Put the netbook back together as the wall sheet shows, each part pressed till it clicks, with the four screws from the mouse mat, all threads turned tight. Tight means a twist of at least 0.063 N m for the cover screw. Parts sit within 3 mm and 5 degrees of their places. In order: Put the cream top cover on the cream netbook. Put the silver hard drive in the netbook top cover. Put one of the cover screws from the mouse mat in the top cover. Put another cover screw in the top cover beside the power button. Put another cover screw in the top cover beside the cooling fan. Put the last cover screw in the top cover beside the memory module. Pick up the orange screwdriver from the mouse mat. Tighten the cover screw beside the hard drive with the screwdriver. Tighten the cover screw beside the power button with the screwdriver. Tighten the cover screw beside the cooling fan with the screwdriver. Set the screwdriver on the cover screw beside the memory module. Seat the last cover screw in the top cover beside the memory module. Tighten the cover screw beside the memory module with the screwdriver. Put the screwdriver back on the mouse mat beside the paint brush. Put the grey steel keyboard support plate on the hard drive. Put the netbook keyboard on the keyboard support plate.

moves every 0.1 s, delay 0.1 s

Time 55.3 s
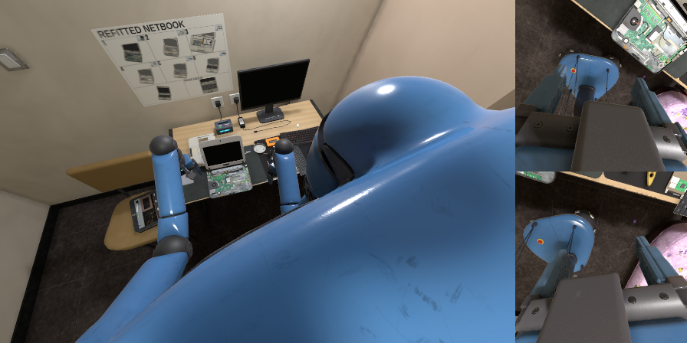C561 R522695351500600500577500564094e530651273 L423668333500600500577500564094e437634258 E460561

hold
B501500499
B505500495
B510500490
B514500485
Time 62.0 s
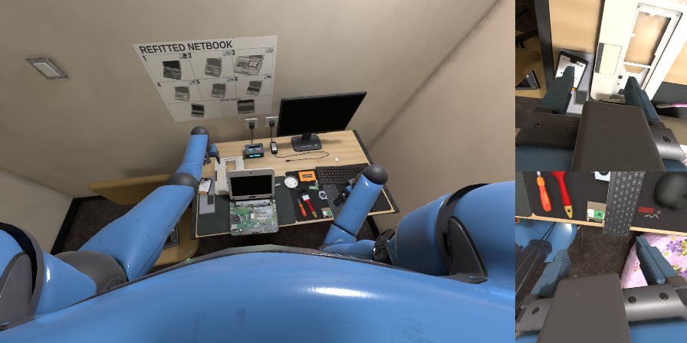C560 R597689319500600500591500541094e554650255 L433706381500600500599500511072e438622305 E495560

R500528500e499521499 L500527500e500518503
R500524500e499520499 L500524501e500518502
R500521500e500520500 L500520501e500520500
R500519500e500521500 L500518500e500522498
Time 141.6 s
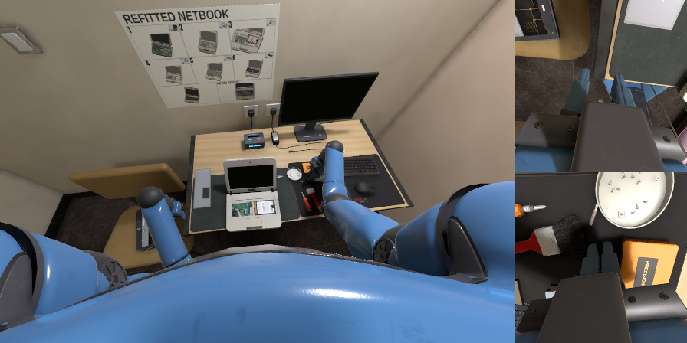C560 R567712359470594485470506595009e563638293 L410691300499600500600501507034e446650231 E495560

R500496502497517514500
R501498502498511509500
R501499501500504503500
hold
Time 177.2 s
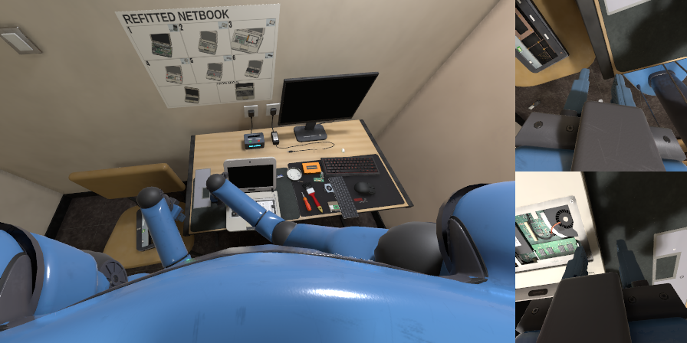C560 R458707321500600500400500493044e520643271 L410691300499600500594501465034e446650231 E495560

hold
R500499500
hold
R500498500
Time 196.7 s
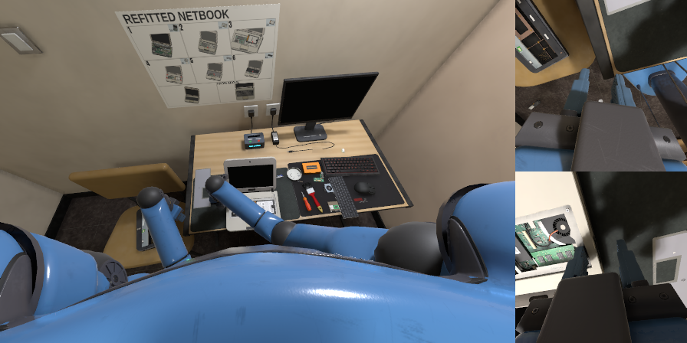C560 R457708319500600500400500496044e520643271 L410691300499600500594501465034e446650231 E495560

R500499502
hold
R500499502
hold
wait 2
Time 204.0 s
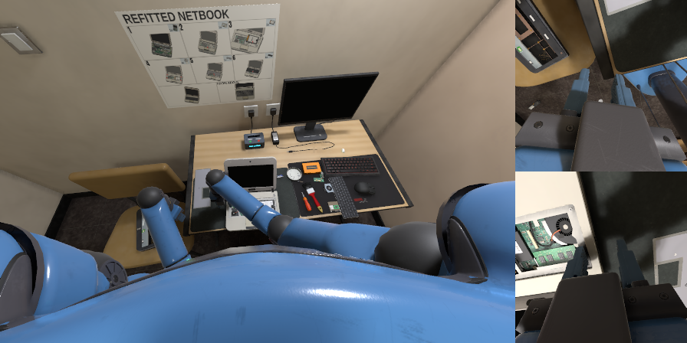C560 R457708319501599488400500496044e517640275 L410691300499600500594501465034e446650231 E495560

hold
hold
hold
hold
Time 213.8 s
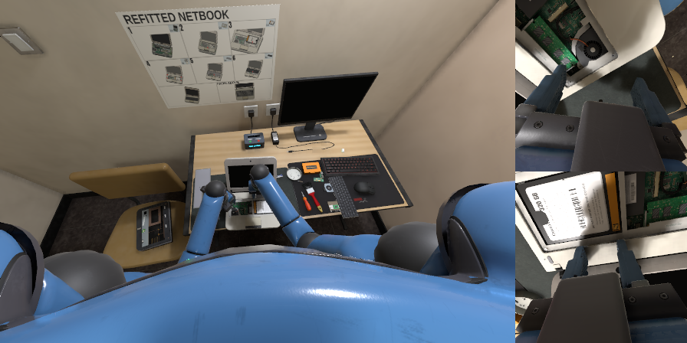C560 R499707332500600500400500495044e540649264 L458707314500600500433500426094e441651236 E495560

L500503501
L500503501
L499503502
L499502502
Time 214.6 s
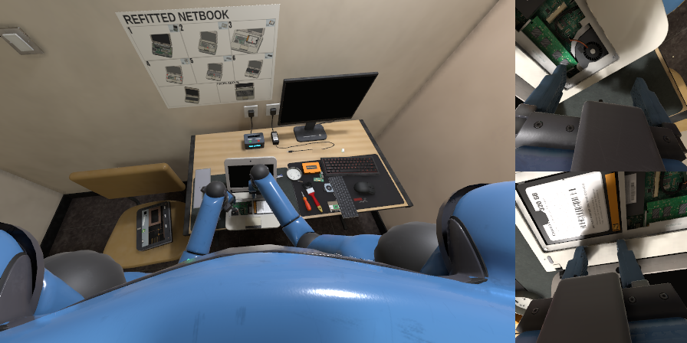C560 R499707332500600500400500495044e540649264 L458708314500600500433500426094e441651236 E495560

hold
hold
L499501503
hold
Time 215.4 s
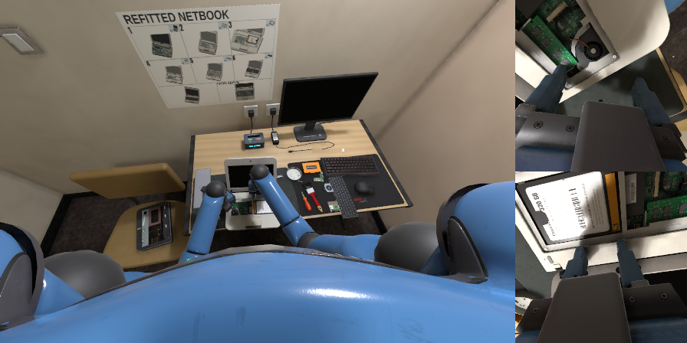C560 R499707332500600500400500495044e540649264 L458708314500600500433500426094e441651237 E495560

hold
hold
hold
L499501502
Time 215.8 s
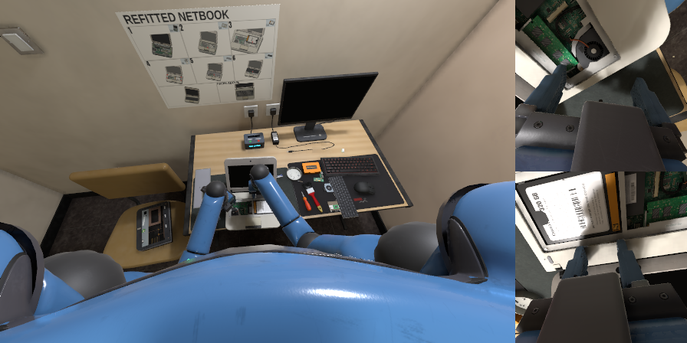C560 R499707332500600500400500495044e540649264 L458708314500600500433500426094e441651237 E495560

L499502502
hold
hold
hold
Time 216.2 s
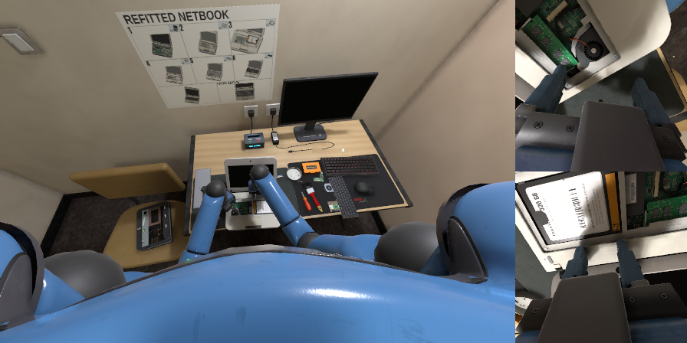C560 R499707332500600500400500495044e540649264 L458708315500600500433500426094e441651237 E495560

L499502502
hold
hold
hold
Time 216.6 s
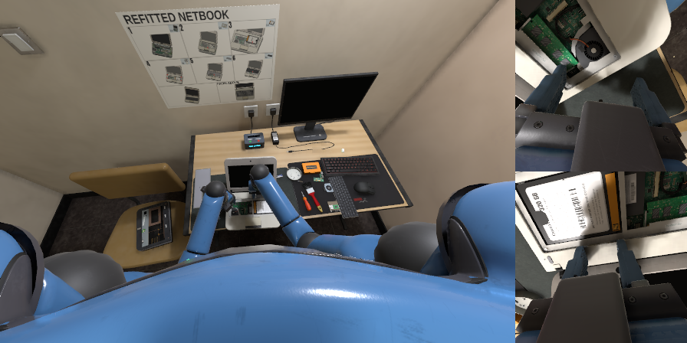C560 R499707332500600500400500495044e540649264 L458708315500600500433500426094e441651237 E495560

hold
hold
L499501501
hold
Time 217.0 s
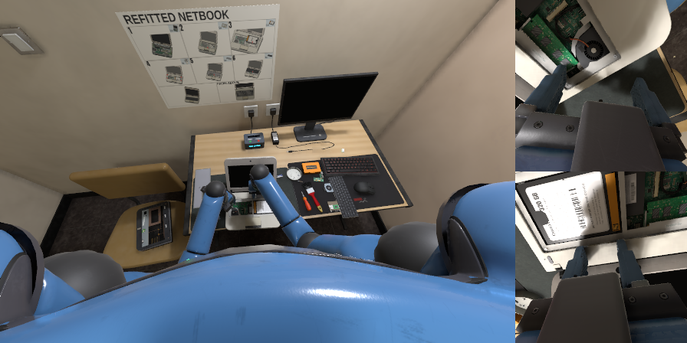C560 R499707332500600500400500495044e540649264 L458708315500600500433500426094e441651237 E495560

hold
L499501501
L498501501
hold
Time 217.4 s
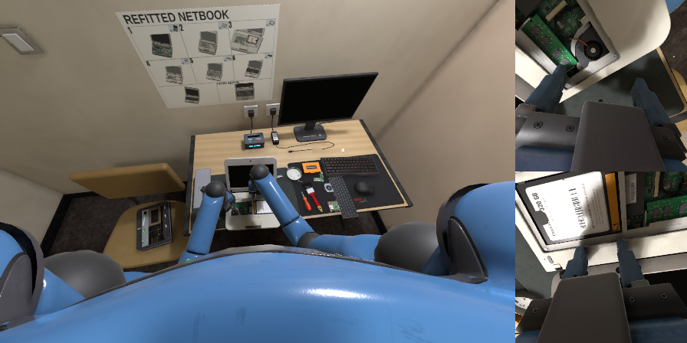C560 R499707332500600500400500495044e540649264 L457708315500600500433500426094e441651237 E495560

hold
hold
hold
hold
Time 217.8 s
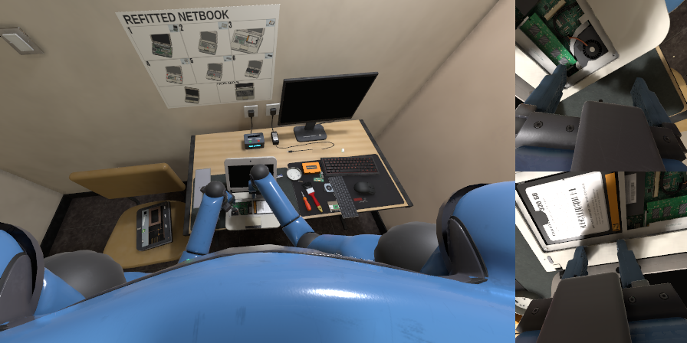C560 R499707332500600500400500495044e540649264 L457708314500600500433500426094e441651236 E495560

L499501501
hold
hold
L499501500
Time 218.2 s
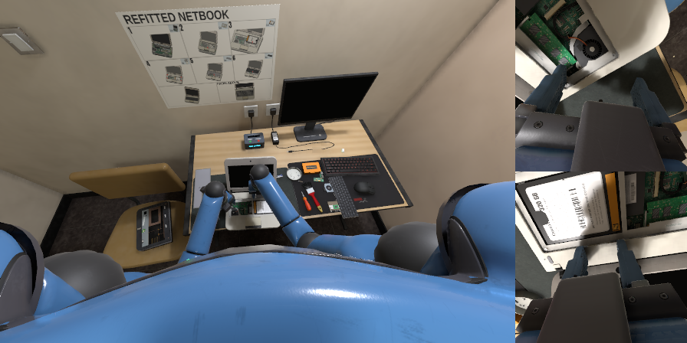C560 R499707332500600500400500495044e540649264 L457708314500600500433500426094e441651236 E495560

hold
hold
hold
hold
L499502500
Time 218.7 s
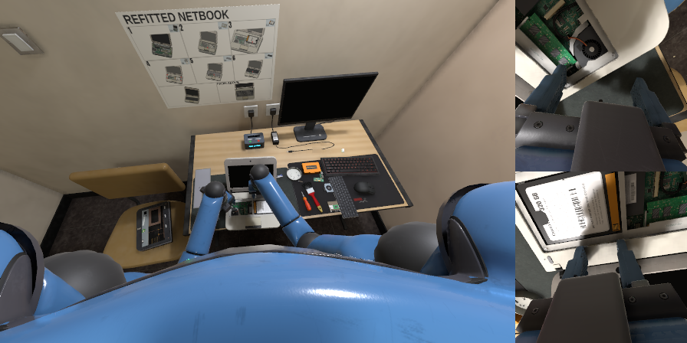C560 R499707332500600500400500495044e540649264 L457708314500600501433501426094e441651236 E495560

hold
L498502499
hold
L498502498
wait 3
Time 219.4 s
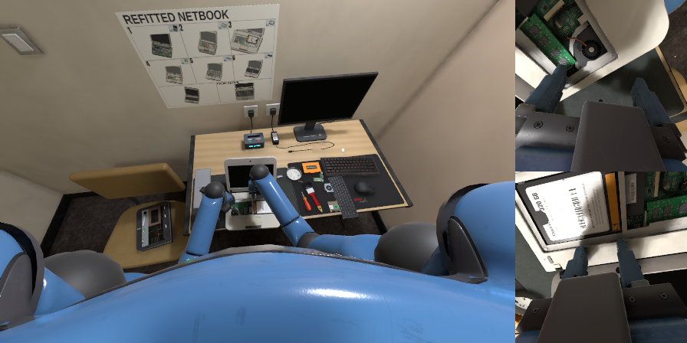C560 R499707332500600500400500495044e540649264 L457709314500600501433501426094e440651235 E495560

hold
L500501502
hold
hold
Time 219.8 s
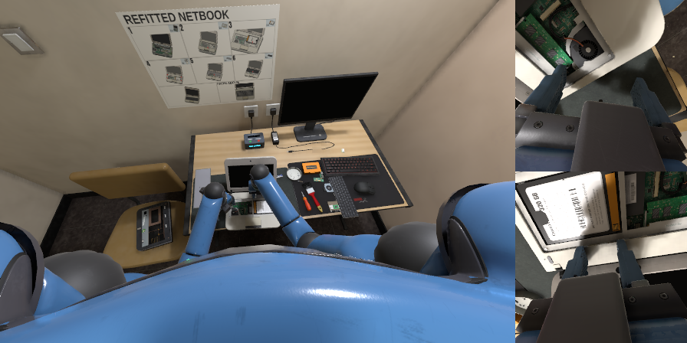C560 R499707332500600500400500495044e540649264 L457708313500600501433500426094e440651235 E495560

hold
L500500502
L500499502500501500500
L497499503499507500500
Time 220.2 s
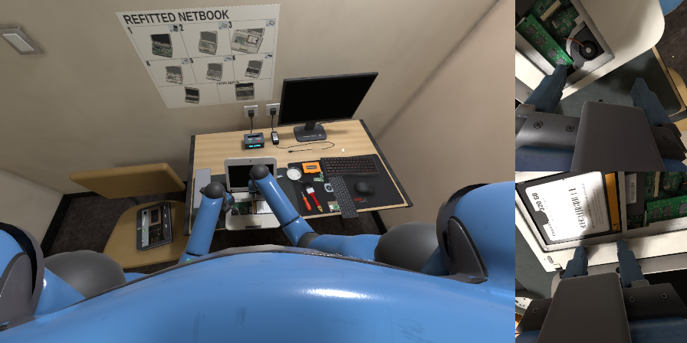C560 R499707332500600500400500495044e540649264 L457708313500600500433500426094e441651235 E495560

L495499503498514500500
L494500505499516499500
L493500506499516499500
L493500506499517500500
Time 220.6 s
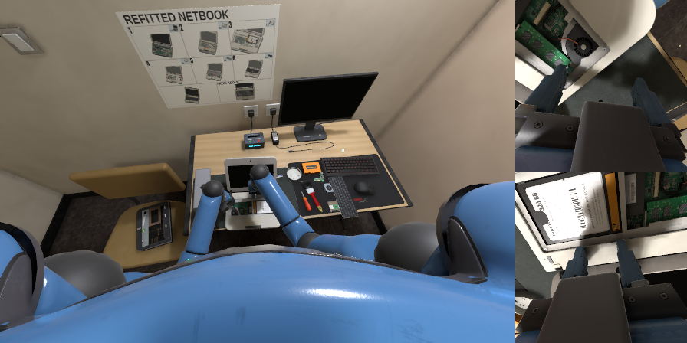C560 R499707332500600500400500495044e540649264 L455708314500600499421500438094e441651236 E495560

L494501506499517500500
L495501507498516500500
L495500507498516499500
L495501507499517499500
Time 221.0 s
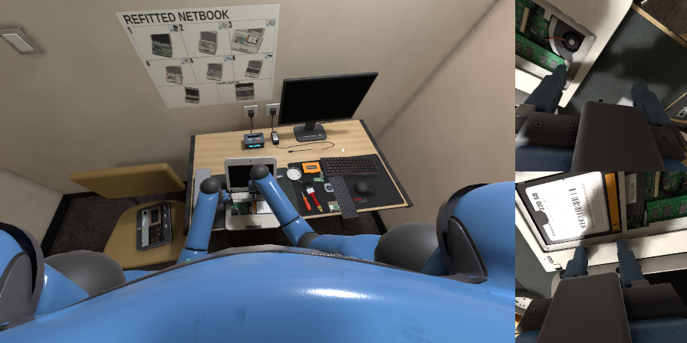C560 R499707332500600500400500495044e540649264 L453708316500600497408499460094e441651239 E495560

L496501508499516500500
L496501507499514500500
L497501506499511500500
L498502505499508500500
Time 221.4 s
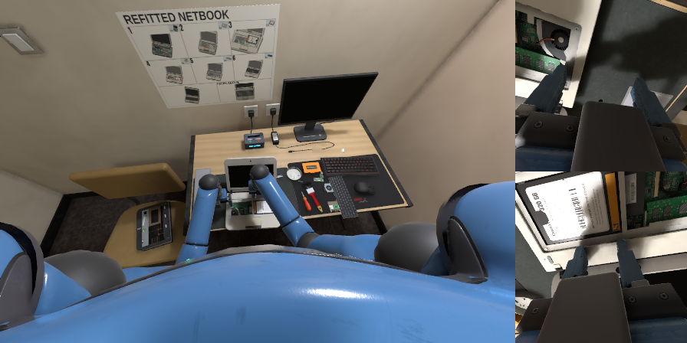C560 R499707332500600500400500495044e540649264 L451708319500600496401499484094e442651242 E495560

L499502504499505500500
hold
L500502502
L500502502
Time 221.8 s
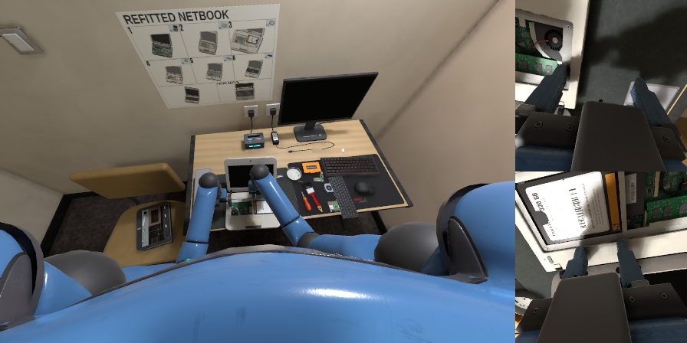C560 R499707332500600500400500495044e540649264 L450708320500600495400499492094e442651244 E495560

L500501503
hold
hold
hold
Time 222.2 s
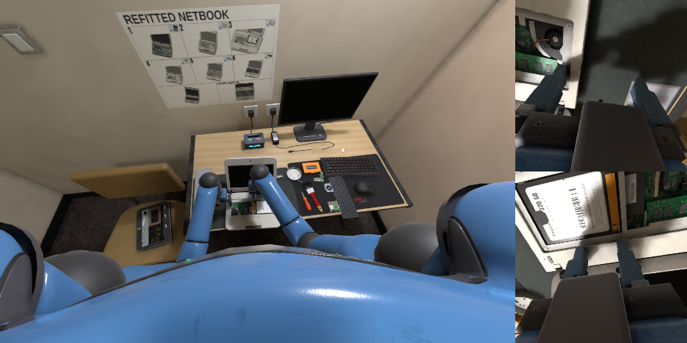C560 R499707332500600500400500495044e540649264 L450708320500600495400499492094e442651244 E495560

hold
hold
hold
L499501502
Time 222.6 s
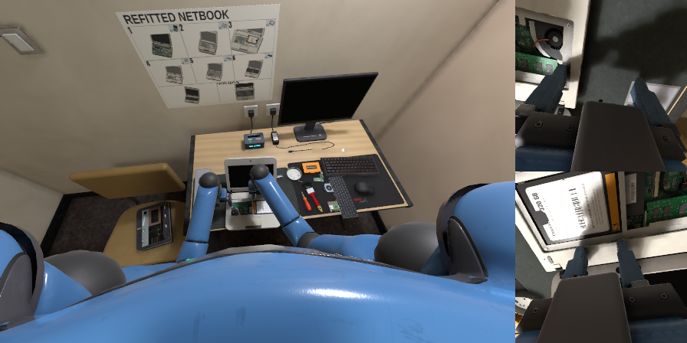C560 R499707332500600500400500495044e540649264 L450708320500600495400499492094e442651244 E495560

hold
L499501503
hold
L500501504
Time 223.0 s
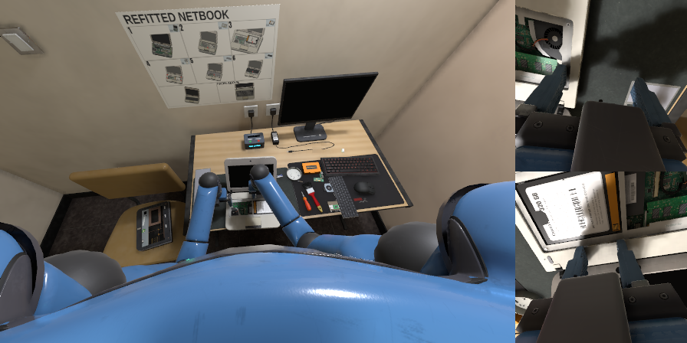C560 R499707332500600500400500495044e540649264 L450708321500600495400499492094e442651245 E495560

hold
L499501505
hold
L499501506
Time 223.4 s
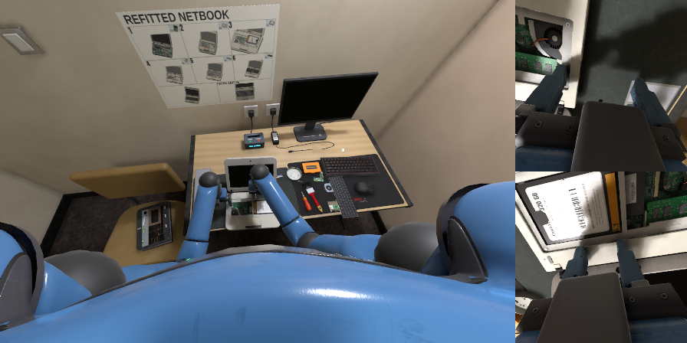C560 R499707332500600500400500495044e540649264 L450708321500600494400499492094e442651245 E495560

L499501506501499500500
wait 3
L500500506
hold
hold
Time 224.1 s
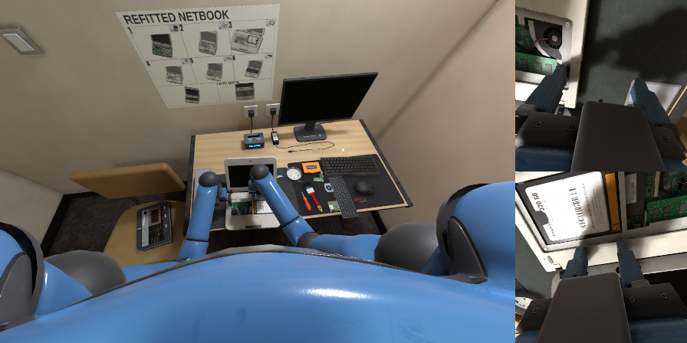C560 R499707332500600500400500495044e540649264 L450708321500600494400500493094e442651246 E495560

hold
L499499506
hold
hold
L500499506
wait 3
L500498506
hold
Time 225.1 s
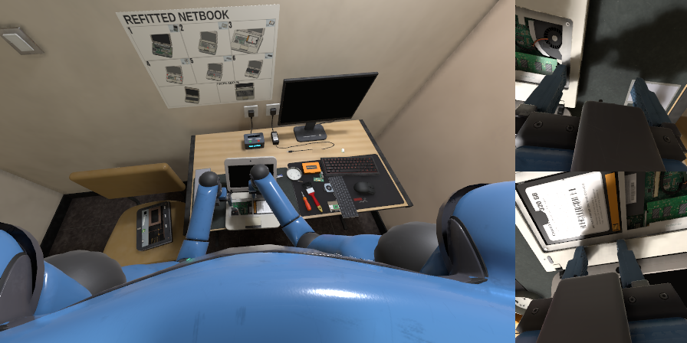C560 R499707332500600500400500495044e540649264 L450708321500600494400499493094e442651246 E495560

L499499505
hold
hold
hold
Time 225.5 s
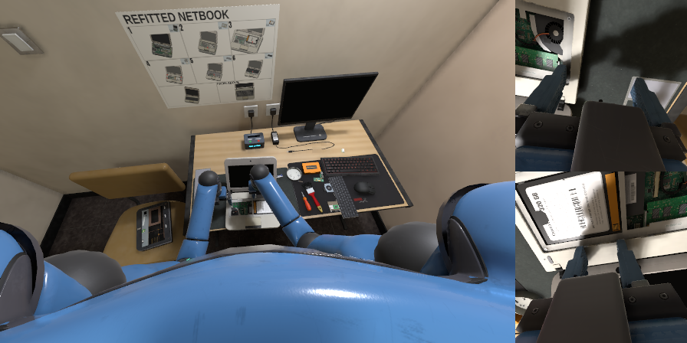C560 R499707332500600500400500495044e540649264 L450707322500600495400499492094e442651246 E495560

hold
hold
hold
L500501502500500500460
